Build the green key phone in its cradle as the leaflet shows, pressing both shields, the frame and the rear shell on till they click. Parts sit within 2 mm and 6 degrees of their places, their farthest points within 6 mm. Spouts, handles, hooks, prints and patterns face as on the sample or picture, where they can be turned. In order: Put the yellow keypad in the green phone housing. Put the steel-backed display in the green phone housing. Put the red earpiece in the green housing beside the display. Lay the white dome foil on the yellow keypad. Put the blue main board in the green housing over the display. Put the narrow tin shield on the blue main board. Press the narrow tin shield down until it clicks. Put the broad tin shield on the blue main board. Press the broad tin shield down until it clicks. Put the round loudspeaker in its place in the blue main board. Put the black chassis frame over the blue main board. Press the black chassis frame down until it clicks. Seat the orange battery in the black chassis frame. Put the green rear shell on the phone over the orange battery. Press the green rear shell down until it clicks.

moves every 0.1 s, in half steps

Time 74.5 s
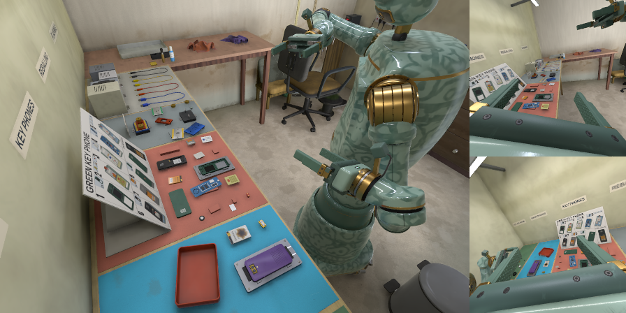C541 R541564451430507429430517570110e598562560 L546596365440507580575539553110e615646356

hold
B501500503
B503500511
R500500500 L500500500 B506499522
B509499533
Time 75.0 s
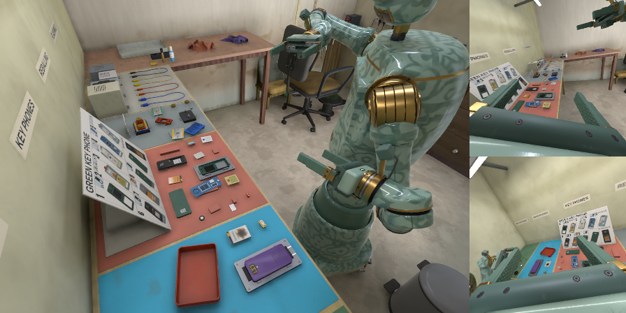C541 R539564448433507426428517567110e593562559 L548596362436507577573539556110e617646356

B511499543
B514499552
B516499561
B519499568
B520499574
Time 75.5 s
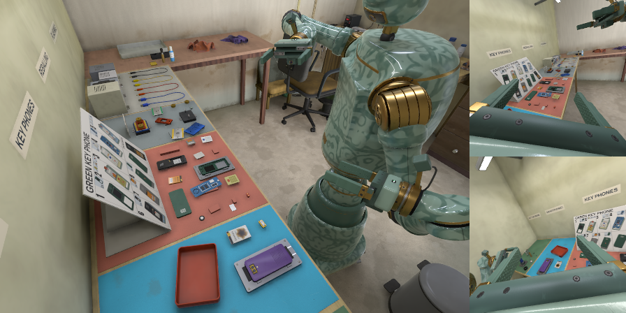C541 R531564430450507413415517550110e563562551 L558596348422507562559539570110e626646356

B521499578
B522499582
B522499583
B522499583
B522499580
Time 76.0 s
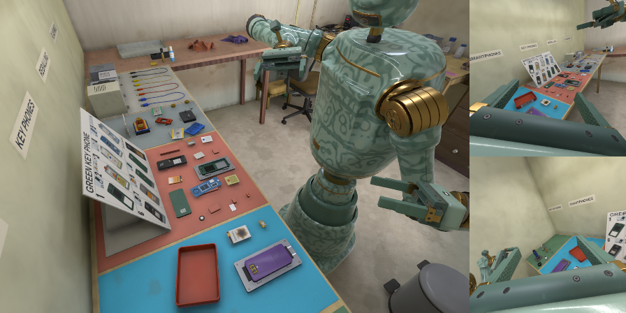C541 R527564403478507403404517523110e522562529 L576596333407507536536539585110e639646361

B521499577
B519499572
B517499565
B515499558
B513499549
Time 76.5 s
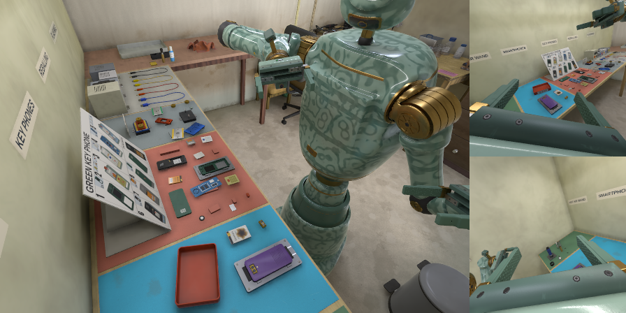C541 R530564381502507400402517499110e494562501 L594596325401507513514539591110e649646367

B511499539
B508499529
B505500518
hold
hold
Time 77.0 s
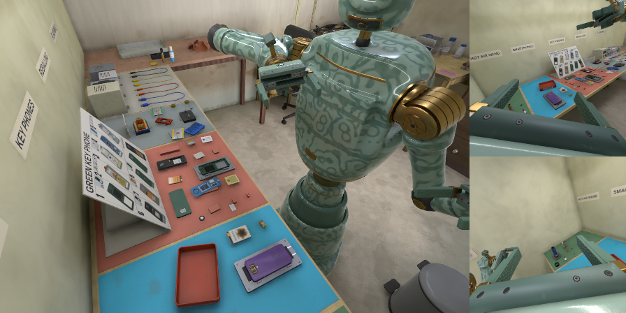C541 R531564375509507401402517492110e485562489 L600596323400507505508539592110e652646370

hold
hold
hold
hold
R500506500 L500504500e516498509
R498520501e495516498 L500518500e540498521
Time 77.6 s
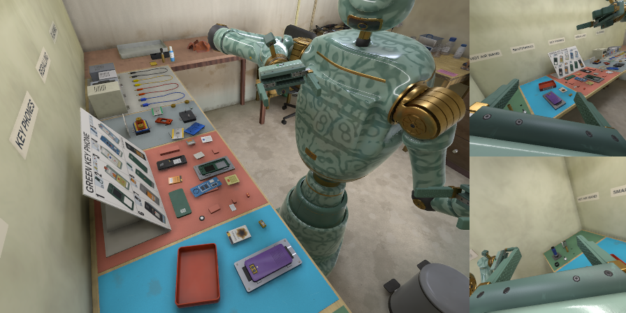C541 R531564375509507401402517492110e485563489 L600597323400507505508539592110e653646371

R497536499e492532495 L500536500e549504529
R497548499e488544492 L498548501e544510531
R499556498e486554490 L497554499500500500500e535514532
R500550500e488548490 L500550500e526516522
R501544502e488544490 L503544501e519520516
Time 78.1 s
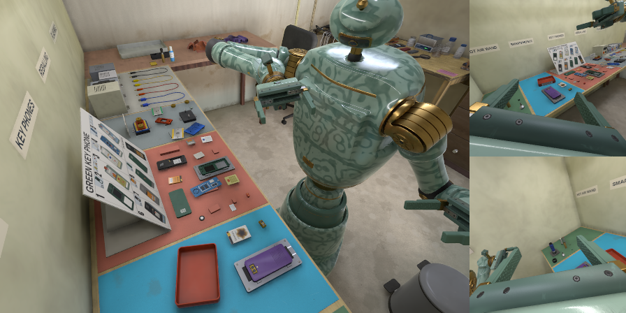C541 R531577375509507401402517492110e482574487 L599609323400507506508539592110e664648378

R503540503e488540490 L503540501e515520511
R505530502e489530489 L503530501e514520508
Re493514494 Le513508506
R503500501
hold
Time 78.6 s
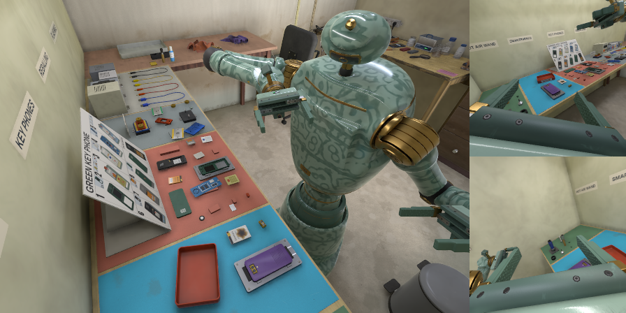C541 R531582375509507401402517492110e480580485 L600615323400507505508539592110e667651380

hold
L500502500
hold
R503498501
R506496500499498496500
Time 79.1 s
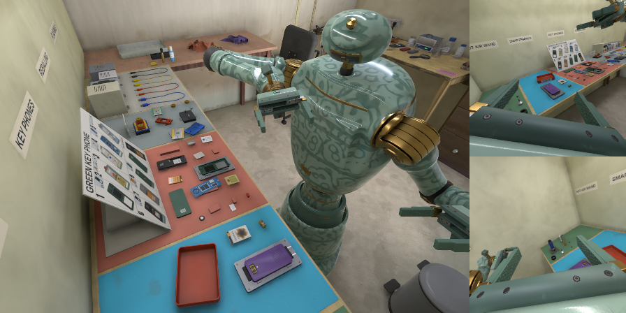C541 R531582375509507401402517492110e480580485 L600615323400507505508539592110e667651380

R512492498495494491500e499500498
R518490497493488488500e500498500
R525488497494484485500e500496500
R532488499495480481500e500500496
R539488500494476479500e500496496
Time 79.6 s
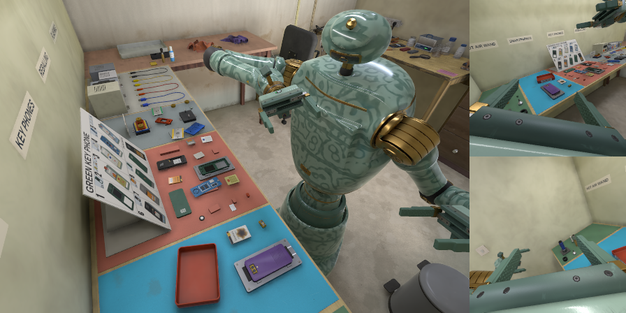C541 R537580374521500402406528480110e480580484 L600615323400507505508539592110e667651380

R544494505498470477500e500500496
R550502509503466480500e500498496
R552516514509462479500e500498496
R555530520519460482500e500496496
R552548525529460487500e500494496
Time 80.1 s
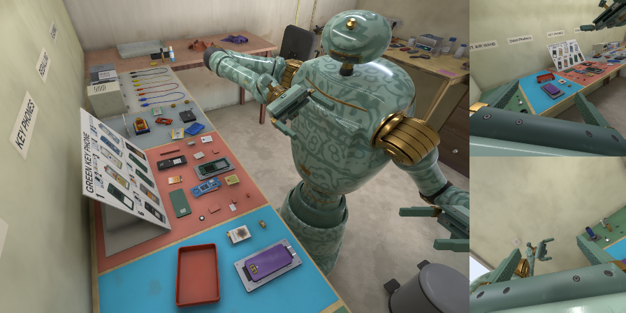C541 R550582377549499413423547456110e480579483 L600615323400507505508539592110e667652380

R545564528538462492500
R532584533549466499500e504492492
R516600537557474504500e504492492
R497618537564486512500e502494493
R475626537569496519500e502490493
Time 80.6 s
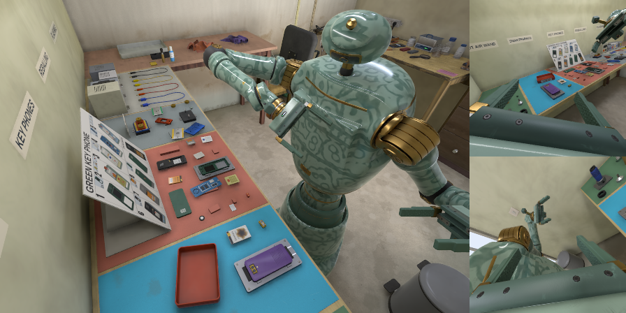C541 R556605385569532435435567464110e480578481 L600615323400507505508539592110e667652380

R450628538572508526500e504488492
R429624537571522531500e504488492
R408616534568534534500e503490490
R390602533562544539500e503492490
R380588532554552542500e503492490
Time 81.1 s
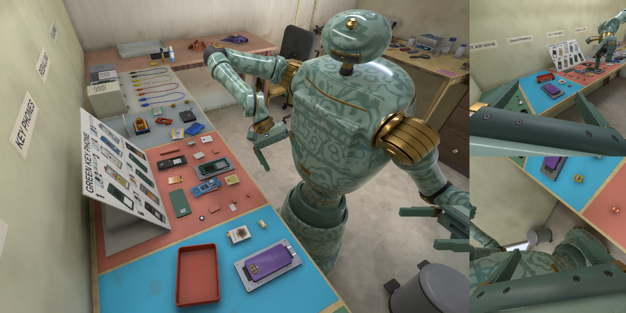C541 R537637395543580459419554520110e481577480 L600615323400507505508539592110e667651380

R375570532545558541500e504488492
R376552529536562540500e504486492
R381534525526560541500e503490490
R391520524517558540500e503492490
R401510522511554536500e502492493
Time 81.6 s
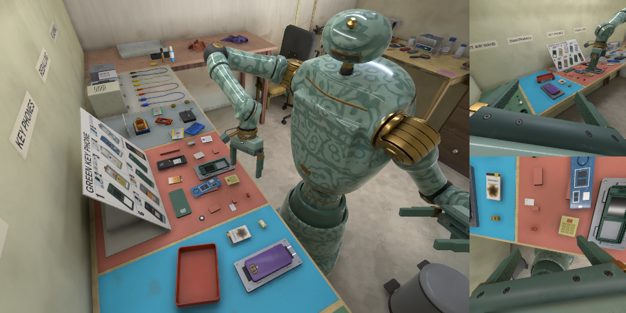C541 R506650402494597476433514573110e481575479 L600615323400507505508539592110e667651380

R415502519505548530500e502498493
R431498515501538525500e500498496 Le503500501
R449494513500530522500e502494495
R465494509499522515500e502494495
R481496505499512509500e501498497
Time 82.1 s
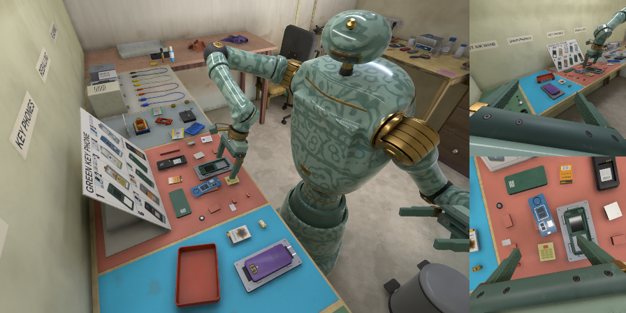C541 R489650406468593485460501592110e481574478 L600615323400507506508539592110e667651380

R492498501500504504500e500498500
Re499502498
hold
hold
hold
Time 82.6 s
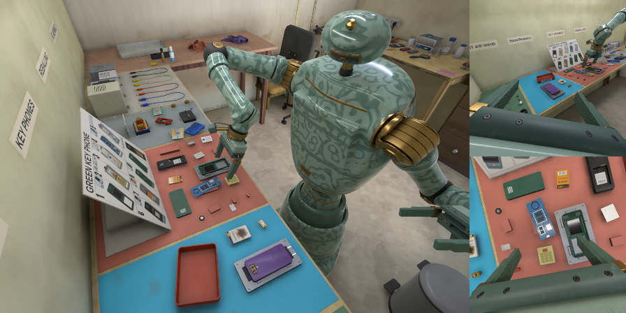C541 R488649406465593485461500592110e481574478 L600615323400507505508539592110e667651380

hold
hold
R501498502
hold
hold
hold
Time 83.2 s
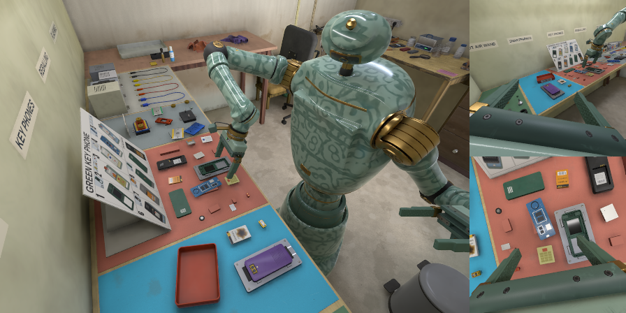C541 R488649407466593485461500592110e481574478 L600615323400507506508539592110e667651380

R515506499500500500460
R529514498501502502460
R540526498500502504460
R542534497498502505480
R532536499
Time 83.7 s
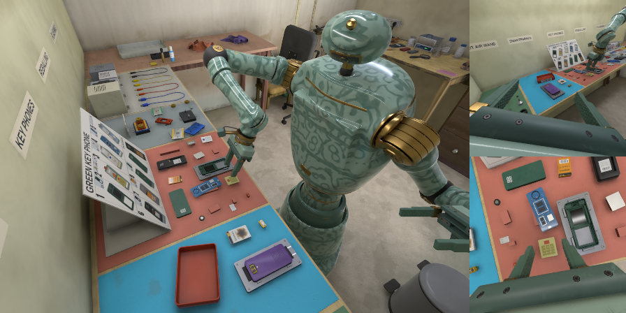C541 R495654406463592485462500593054e481576472 L600615323400507505508539592110e667651380

R519530499
R508518499
hold
hold
R501498502
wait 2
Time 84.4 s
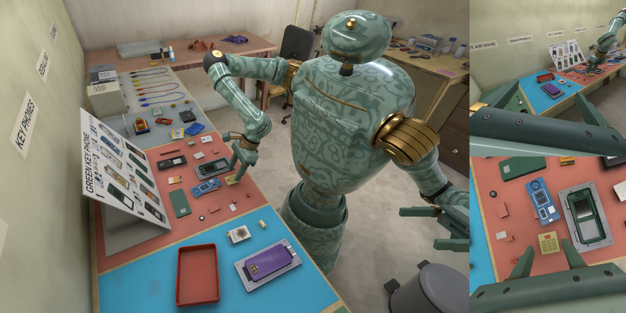C541 R497658406463592485463500593054e481579469 L600615323400507506508539592110e667651380

R501514502
R501528502
R501532502
R501524502
R500512500
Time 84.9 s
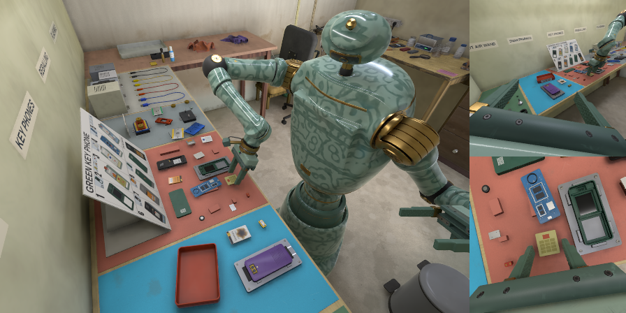C541 R497663406463592485463500593054e481583468 L600615323400507505508539592110e667651380

R500504500
hold
hold
hold
R500498500500500500485
hold
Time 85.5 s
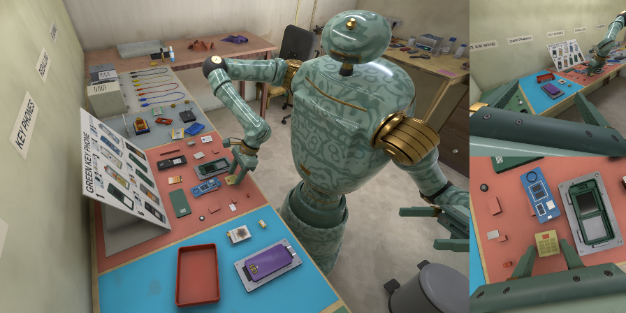C541 R497664406463592485463500593041e481583468 L600615323400507506508539592110e667651380

hold
hold
R499492503
R500476504
R493466515499498498500
R481464535502498495500
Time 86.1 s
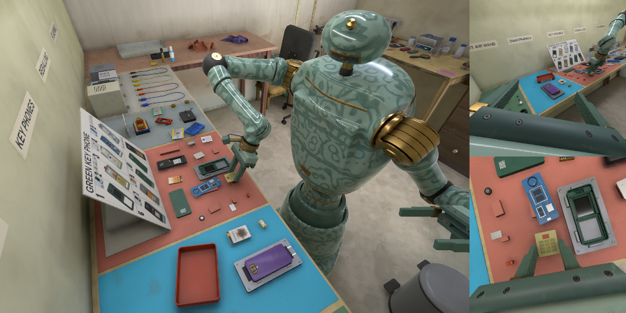C541 R497660407463592485462500593041e481581471 L600615323400507506508539592110e667651380

R472474551507496489500
R467488561507494485500e500490590
R466500564506494483500e504496590
R467506561507494485500
R473512548507496489500
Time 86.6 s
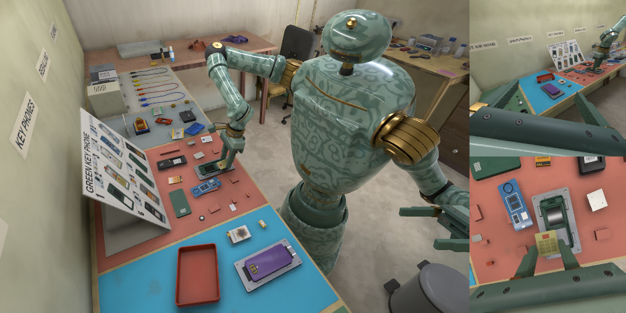C541 R489658422476596488458501591041e481579493 L600615323400507506508539592110e667651381

R482518532
R491518516
hold
hold
hold
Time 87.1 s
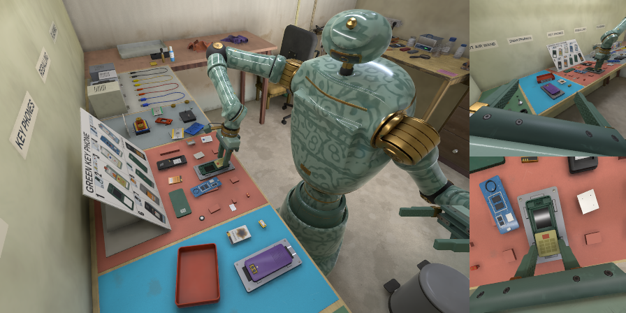C541 R486661427478597490457500590041e481581498 L600615323400507506508539592110e667651381

R500506500500498500500
R498512501
R498510501
hold
hold
R502500499500500500505
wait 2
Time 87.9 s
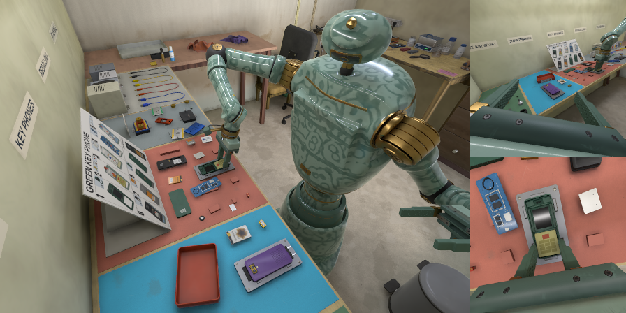C541 R486663427478597489456500590041e481582497 L600615323400507506508539592110e667651381

hold
hold
hold
hold
hold
R494484507500498500500
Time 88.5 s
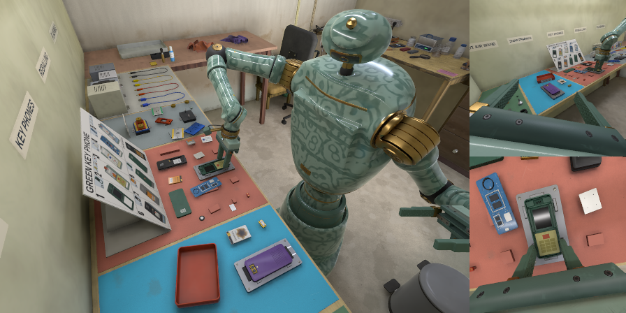C541 R486663427478597490456500590046e481582497 L600615323400507506508539592110e667651381

R486472514498492501500
R470472528498478505500
R458484541495466508500
R451492546493456509500
R452496544491452510500
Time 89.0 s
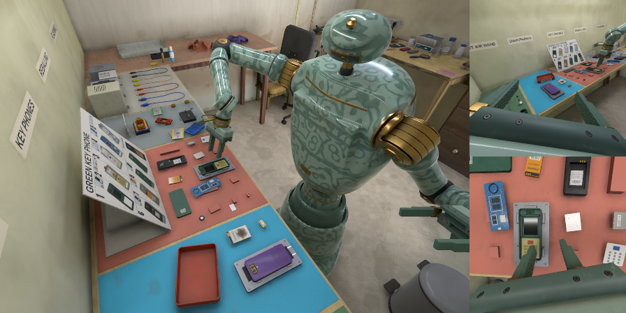C541 R476658436477595479434501575046e486581513 L600615323400507506508539592110e667651381

R455498540489448511500
R458498537489446511500e542534578
R460500536488446509500
R463500537488446507500
R464498535485444506500
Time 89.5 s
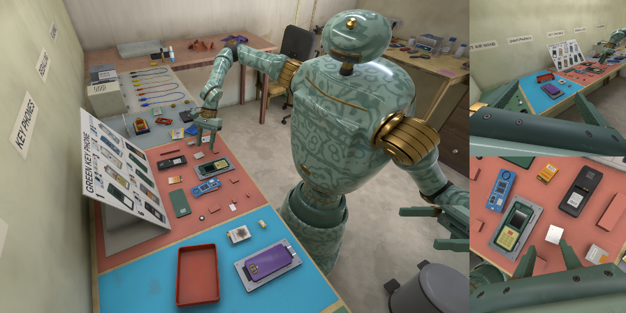C541 R466658446485590459407501536046e497588532 L600615323400507506508539592110e667651380

R467498536484444504500
R465500537486444503500
R463500539486446503500
R463500539485446501500
R464500541485446499500
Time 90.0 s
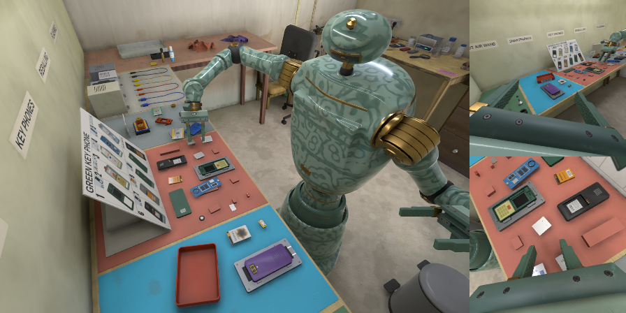C541 R456658456508584446401501488046e501592536 L600615323400507506508539592110e667651380

R463502544486450497500
R460504543488456496500
R467504536491468499500
R476502526494478500500
R489500515
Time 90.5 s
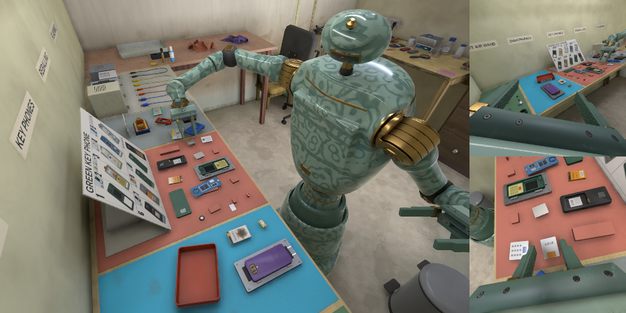C541 R448659465526578443409501459046e495593529 L600615323400507506508539592110e667651380

R498500505500496500500
hold
R500500500
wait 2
R501516502501500502500
R499532503e495502493
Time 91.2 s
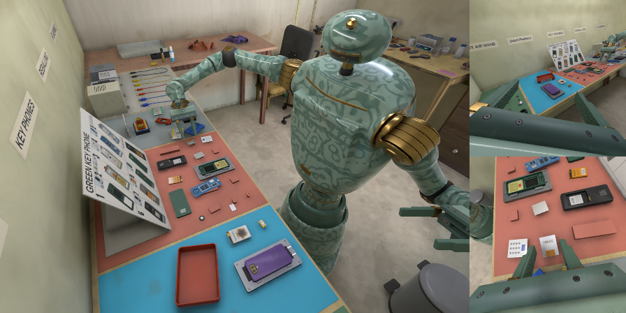C541 R448661466526579444409500458046e494593529 L600615323400507506508539592110e667651380

R499534503501502502500
R498526501
R501514502
hold
hold
hold
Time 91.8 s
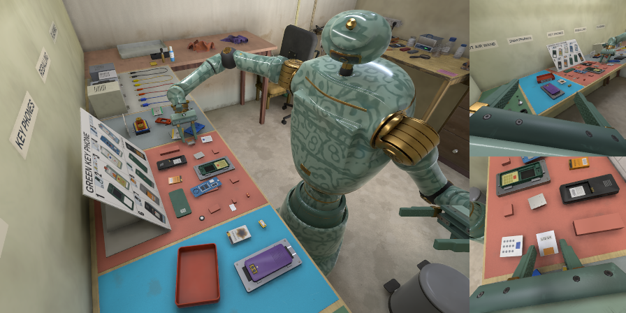C541 R448666466525579444409500459046e493594528 L600615323400507506508539592110e667651380

R500500500500500500487
hold
hold
hold
R502488499
R502470499
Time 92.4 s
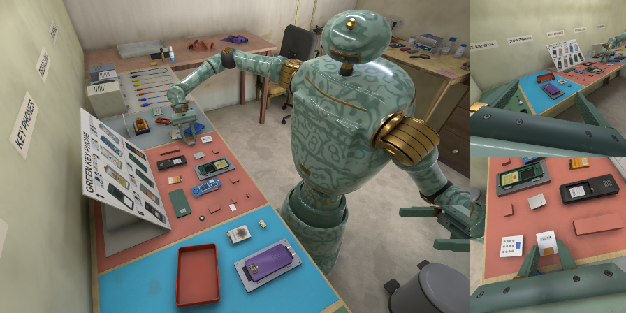C541 R448665466525579444409500459035e493594528 L600615323400507506508539592110e667651380

R508458486503510501500
R516456468505526502500
R524466455510540503500
R530482448511548502500
R531496446513552501500
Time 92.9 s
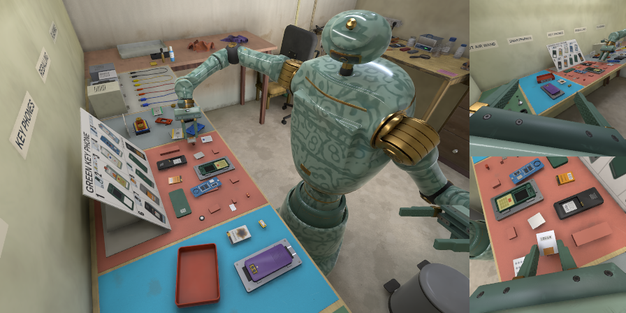C541 R452657457509583445402500483035e499591534 L600615323400507505508539592110e667651380

R529500446513556500500
R528500449513558500500
R529500453512558498500
R527500453511558496500
R528502455512558493500
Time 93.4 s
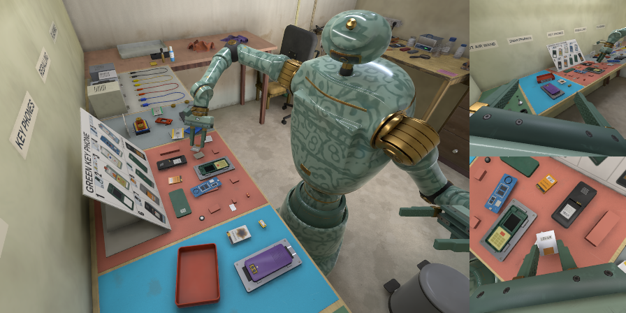C541 R460657444485589456405500532035e496588531 L600615323400507505508539592110e667651380

R528502455512558493500
R530500455511558494500
R532500454510558492500
R535500451509556490500
R538502447509552490500
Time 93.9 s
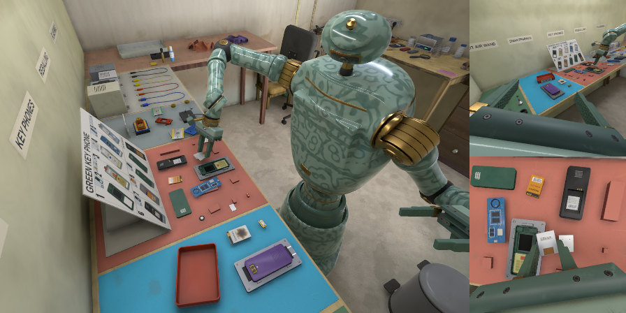C541 R468657432474594476433500574035e486582513 L600615323400507505508539592110e667651380

R539504445507548491500
R534510453504536492500
R522518468502522495500
R511520485501510497500
R504510494
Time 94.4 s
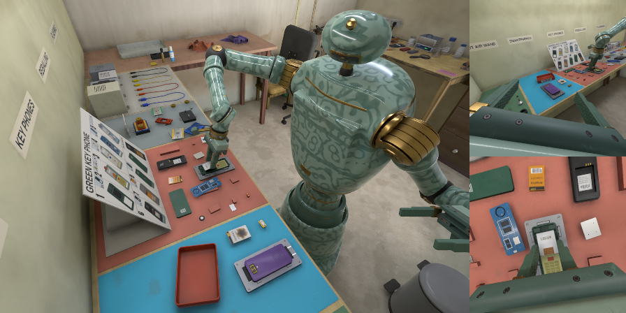C541 R474661421474596488456500590035e481583496 L600615323400507505508539592110e667651380

R502502499
hold
hold
hold
R501506502499500498500
R501512502
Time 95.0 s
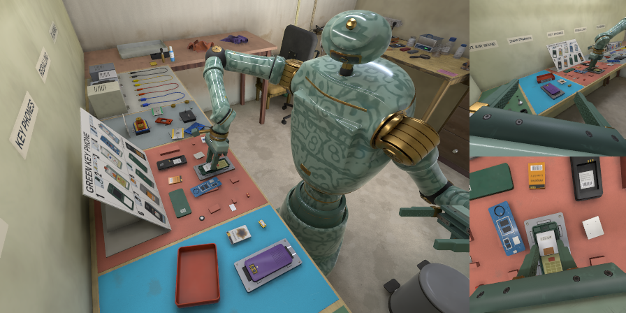C541 R475662421475596487456501590035e481583495 L600615323400507506508539592110e667651380

R499510503
hold
hold
hold
R502500499500500500505
hold
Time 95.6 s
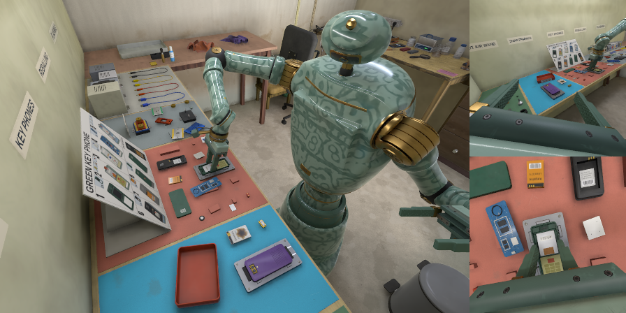C541 R475663422475596487456501590040e481584496 L600615323400507506508539592110e667651380

hold
R501498502
hold
hold
hold
R506484493
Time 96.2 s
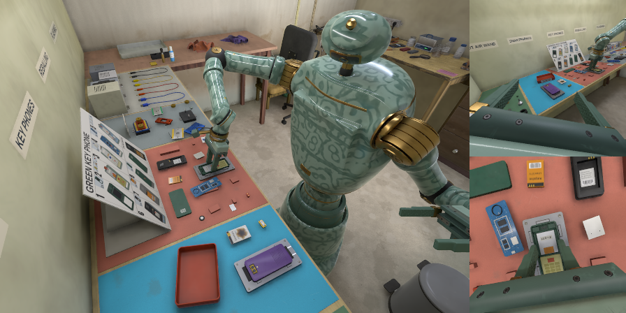C541 R475663422475596487456501590040e481584496 L600615323400507506508539592110e667651380

R517470483500502500488
R539472462499502503500
R559484440498500507500
R569494429496500508500
R573496426495502508500
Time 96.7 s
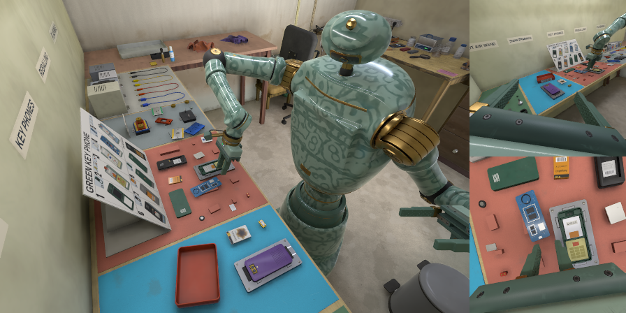C541 R486658410472595486457500590028e480581482 L600615323400507505508539592110e667651380

R573498426495502510500e509496394
R573500426495500510500e519494390
R569504427495500508500e526498394
R565506433496500508500e531504401
R551506449498500505500
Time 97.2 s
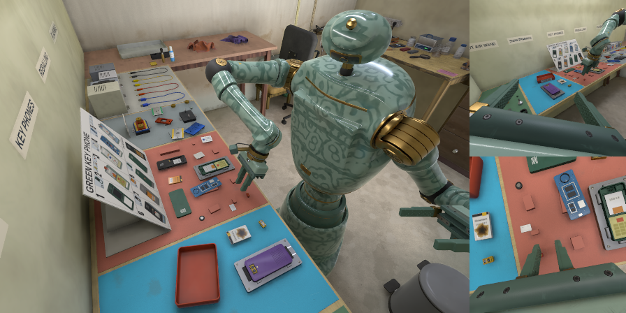C541 R505659390463591483458500591028e485581455 L600615323400507505508539592110e667651380

R538502464
R519500482498500501500
hold
R500500500
hold
hold
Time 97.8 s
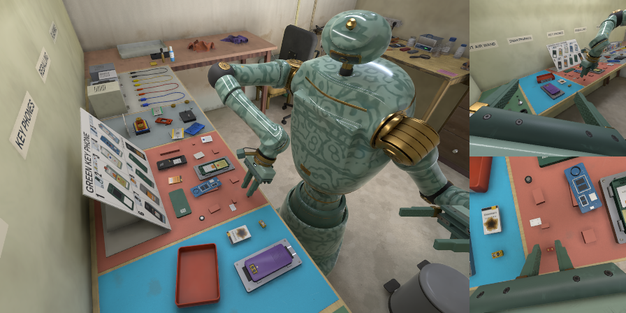C541 R509659386462591483458500591028e488582448 L600615323400507506508539592110e667651380

R501512502
R501526504500498500500
R501528502
R501522502
R501512502
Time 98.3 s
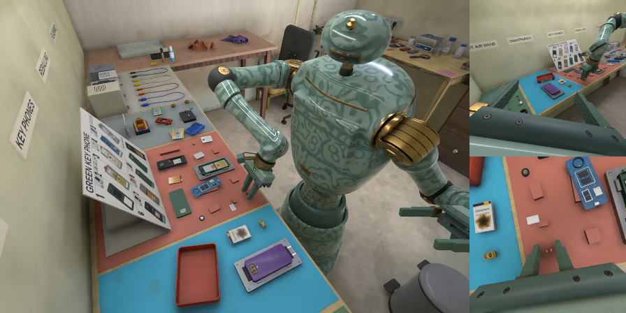C541 R509665386463591482457500590028e487585447 L600615323400507505508539592110e667651380

hold
hold
R500498500500500500485
hold
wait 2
R501498502
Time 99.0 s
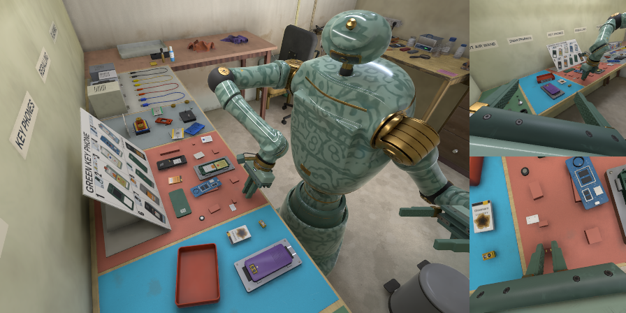C541 R509665386463591482457500590015e487586447 L600615323400507506508539592110e667651380

R499484503
R492468507
R468464523
R442472539
R425486552
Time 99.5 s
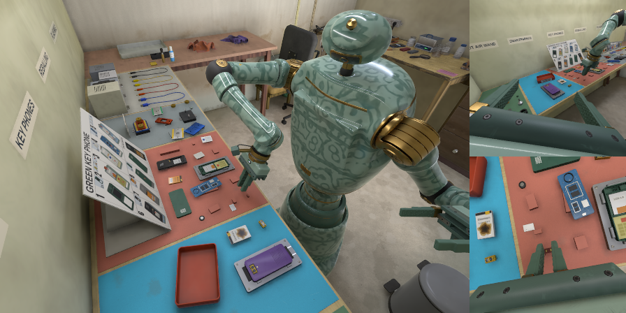C541 R502658391463591482457500590015e484581456 L600615323400507506508539592110e667651380

R419494556
R417500557
R415500558
R416500559
R417498557e497496584
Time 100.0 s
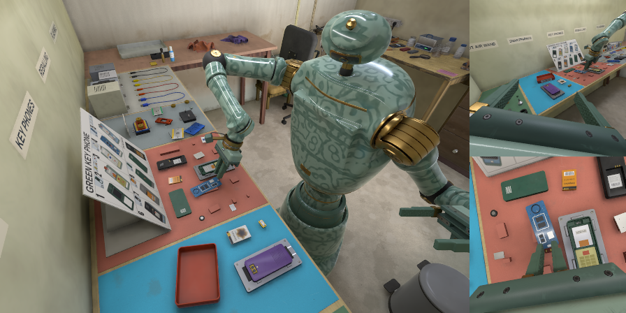C541 R481658406463591482457500590015e480581480 L600615323400507506508539592110e667651380

R422500553e501500572
R428504548e504506561
R451516535500500500500e502512540
R473520519
R490514508
